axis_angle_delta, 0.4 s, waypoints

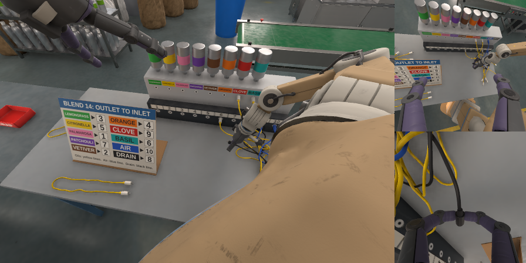R 243 -454 80, 23 4 -97, -17 99 0, 8, tips 0 -13 128, 0 12 129. L 365 -166 555, 11 -57 -82, -83 -51 25, 126, tips 0 75 146, 0 -74 147. Base. Head -45 52. Camera 67 -57 705, 43 -43 -79, -71 -71 0

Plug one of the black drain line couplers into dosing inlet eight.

right position: 4.1 -3.1 0.7; rotation: -0.02 -0.17 -0.98 29.5; gripper: 0.0; thumb: 0.0 1.7 -1.1; index: 0.0 -2.5 -1.7
left position: 0.0 0.0 0.0
base: 0.0 0.0 0.0
